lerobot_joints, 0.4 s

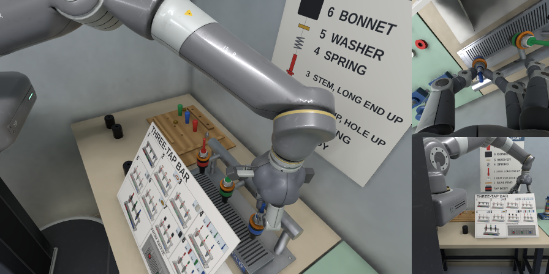R joints 13 63 -32 57 -123 -82 86, 707 -312 217, 1 6 -100, 26 96 6, 11, tips 0 -19 175, 30 101 173, 0 16 178, -30 100 173. Torso joints 886. Camera 473 -584 703, 22 73 -65, 97 -24 6
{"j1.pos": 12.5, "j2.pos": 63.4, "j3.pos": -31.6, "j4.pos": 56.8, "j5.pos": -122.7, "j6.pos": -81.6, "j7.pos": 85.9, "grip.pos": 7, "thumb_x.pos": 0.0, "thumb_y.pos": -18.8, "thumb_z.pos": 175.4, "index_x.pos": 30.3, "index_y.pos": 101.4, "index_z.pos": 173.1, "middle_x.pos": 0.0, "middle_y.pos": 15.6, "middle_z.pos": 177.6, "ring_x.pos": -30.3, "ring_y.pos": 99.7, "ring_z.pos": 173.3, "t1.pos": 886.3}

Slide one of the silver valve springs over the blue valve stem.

{"j1.pos": 12.5, "j2.pos": 63.3, "j3.pos": -31.7, "j4.pos": 56.9, "j5.pos": -122.7, "j6.pos": -81.5, "j7.pos": 85.8, "grip.pos": 9, "thumb_x.pos": 0.0, "thumb_y.pos": -20.9, "thumb_z.pos": 175.4, "index_x.pos": 30.3, "index_y.pos": 101.0, "index_z.pos": 173.3, "middle_x.pos": 0.0, "middle_y.pos": 16.8, "middle_z.pos": 177.6, "ring_x.pos": -30.3, "ring_y.pos": 99.8, "ring_z.pos": 173.3, "t1.pos": 886.3}
